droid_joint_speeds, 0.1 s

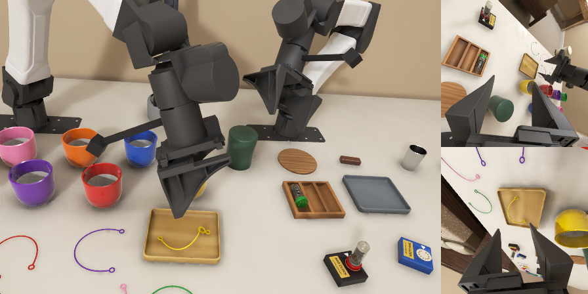R joints 50 20 93 39 93 -44, 376 13 78, 33 31 -89, -94 0 -35, 58. L joints 49 -65 148 53 107 -120, 249 211 161, 66 -32 -68, 10 -86 51, 75. Camera 738 -11 455, -79 17 -59, 12 98 13

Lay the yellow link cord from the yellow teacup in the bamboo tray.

[0.01, -0.66, 0.11, 0.42, 0.00, 0.01, 0.03, 0.00, 0.00, 0.00, 0.00, 0.00, 0.00, 0.00]
